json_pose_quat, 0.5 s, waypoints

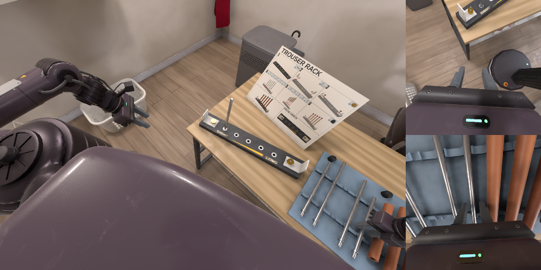R 400 -483 38, 0 0 -100, -21 -98 0, 28. L 301 414 191, 35 -36 -87, -71 -71 0, 41. Base. Head 31 60. Camera 110 34 698, 43 26 -87, 51 -86 0
{"right": {"position": [0.400, -0.483, 0.038], "rotation": [0.000, -0.995, 0.105, 0.000], "gripper": 0.028}, "left": {"position": [0.301, 0.414, 0.191], "rotation": [0.101, 0.893, -0.369, 0.238], "gripper": 0.041}, "base": [0.000, 0.000, 0.000], "head": [0.540, 1.048]}

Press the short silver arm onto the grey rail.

{"right": {"position": [0.399, -0.482, 0.022], "rotation": [0.000, -0.995, 0.104, -0.001]}, "head": [0.539, 1.048]}
